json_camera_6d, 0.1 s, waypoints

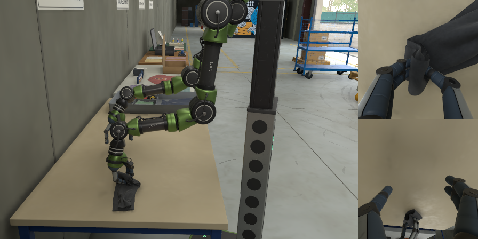R -311 102 1676, 9 99 12, 90 -13 41, 110, tips 0 -64 145, 12 63 147, -12 63 147. L -232 258 1405, 22 78 59, -57 59 -57, 12, tips 0 14 146, 12 -15 148, -12 -15 147. Base. Camera 1556, 2 -95 -32
{"right": {"position": [-0.311, 0.102, 1.676], "rotation": [-0.422, -0.068, 0.904, 0.902, -0.128, 0.411], "gripper": 0.110, "thumb": [0.000, -0.064, 0.145], "index": [0.012, 0.063, 0.147], "middle": [-0.012, 0.063, 0.147]}, "left": {"position": [-0.232, 0.258, 1.405], "rotation": [0.791, 0.209, -0.575, -0.570, 0.592, -0.570], "gripper": 0.012, "thumb": [0.000, 0.014, 0.146], "index": [0.012, -0.015, 0.148], "middle": [-0.012, -0.015, 0.147]}, "base": [0.000, 0.000, 0.000]}

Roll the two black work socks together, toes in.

{"right": {"position": [-0.310, 0.102, 1.676], "rotation": [-0.422, -0.068, 0.904, 0.902, -0.128, 0.411], "gripper": 0.110, "thumb": [0.000, -0.064, 0.145], "index": [0.012, 0.063, 0.147], "middle": [-0.012, 0.063, 0.147]}, "left": {"position": [-0.232, 0.258, 1.403], "rotation": [0.792, 0.206, -0.575, -0.553, 0.643, -0.530], "gripper": 0.000, "thumb": [0.000, 0.009, 0.145], "index": [0.012, -0.009, 0.146], "middle": [-0.012, -0.009, 0.146]}, "base": [0.000, 0.000, 0.000]}
